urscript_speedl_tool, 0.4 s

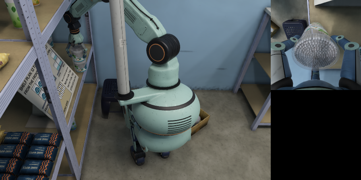R -357 793 1251, -1 100 1, -87 -1 50, 80, tips 0 -54 146, 45 26 147, -32 19 146. Base. Camera 1393, 1 66 75, 100 -2 0

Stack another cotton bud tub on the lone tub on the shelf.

speedl(in_tool([0.000, 0.000, 0.000, 0.00, 0.00, 0.00]), a=5)
rq_move(71)
set_thumb([0.000, -0.016, 0.000])
set_index([0.014, 0.009, 0.000])
set_middle([-0.041, 0.024, 0.003])
set_base([0.000, 0.000, 0.000])
